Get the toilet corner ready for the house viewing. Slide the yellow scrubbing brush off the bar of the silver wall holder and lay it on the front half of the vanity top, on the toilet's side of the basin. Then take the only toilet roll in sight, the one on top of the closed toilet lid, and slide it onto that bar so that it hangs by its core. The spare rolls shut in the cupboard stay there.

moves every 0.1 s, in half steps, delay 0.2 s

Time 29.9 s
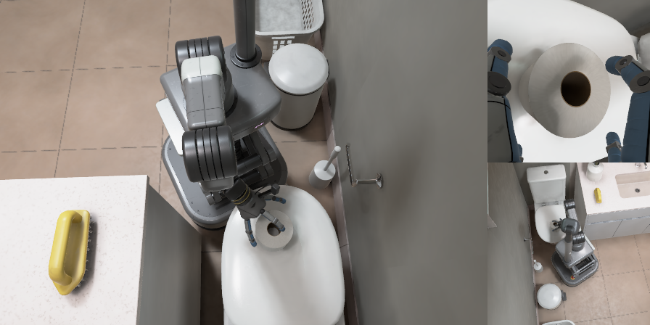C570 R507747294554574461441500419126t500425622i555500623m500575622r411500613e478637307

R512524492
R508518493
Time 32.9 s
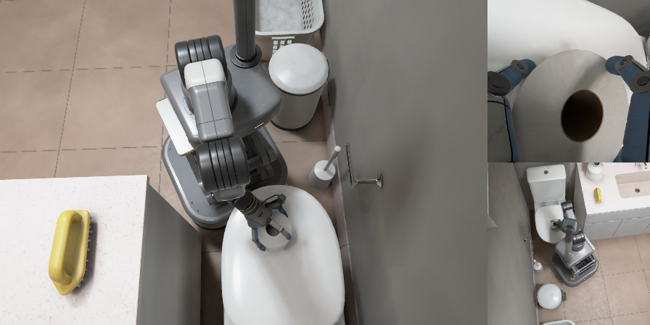C570 R511755291554574461441501419100t500450625i555500623m500564623r411500613e482645305

hold
hold
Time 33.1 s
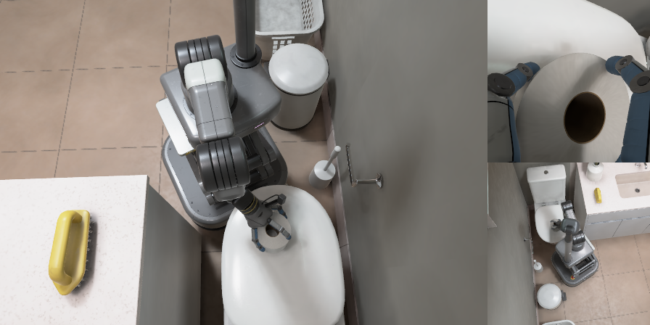C570 R511755291555574461441501419099t500454625i555500623m500566623r411500613e482645305

R499476503
R501456502498500501500
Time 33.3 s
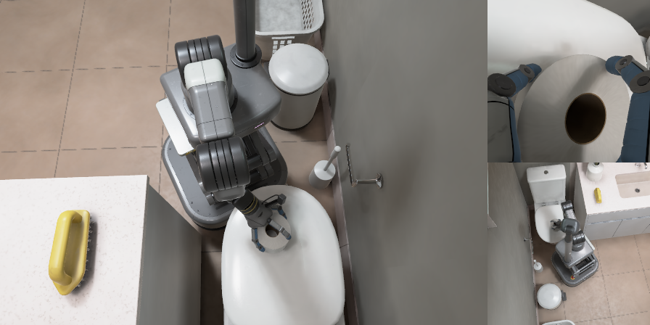C570 R511755291555574461441501419097t500456625i555500623m500566622r411500613e482645305

R510450505497498503500
R522454510494494508500
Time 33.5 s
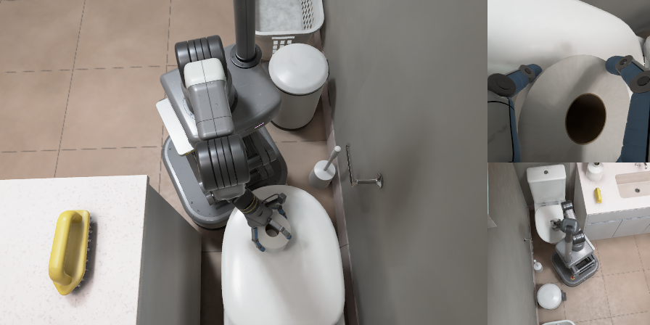C570 R511754291554574461441501419097t500456625i555500623m500566622r411500613e482643306

R542464520490488516500
R558474530486482521500
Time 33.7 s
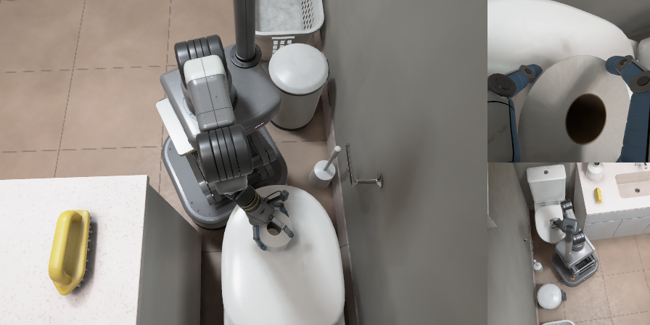C570 R512747292553575461442498418097t500456625i555500623m500566622r411500613e483638307

R565482540483480525500
R563484545482478523500
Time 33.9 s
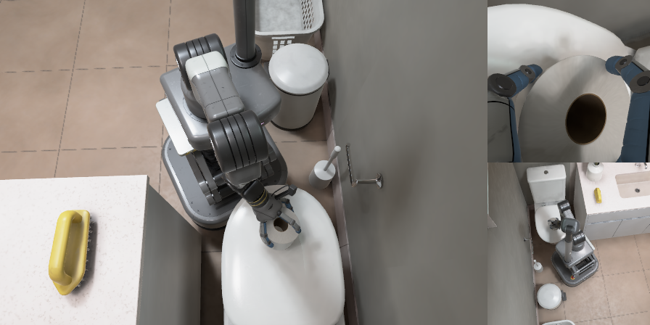C570 R516744293551576460445493417096t500457625i555500623m500566622r411500613e489633311

R558486550482478523500
R553486554482478523500
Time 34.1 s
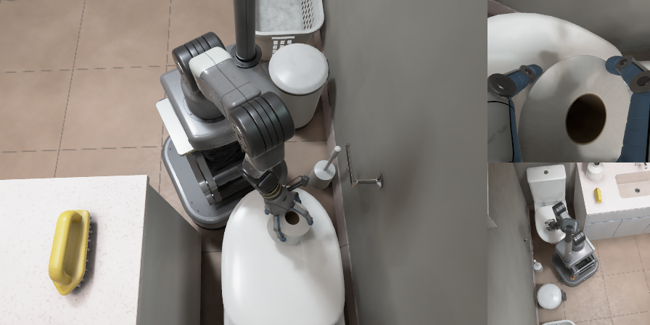C570 R526742298546579459455481413096t500457625i555500623m500566622r411500613e499630317

R549486555482476523500
R546486559482476523500
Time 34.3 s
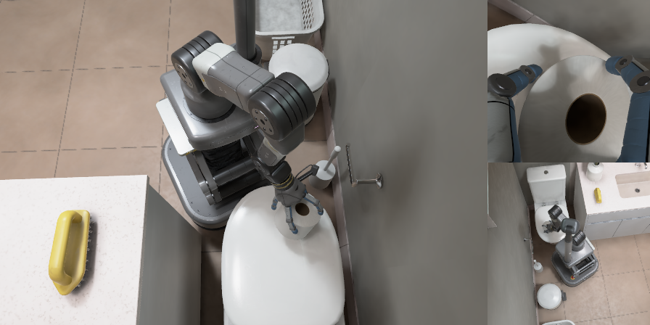C570 R531741302544579458462474411096t500457625i555500623m500566622r411500613e508628325

R544484559481476521500
R543484560481474519500
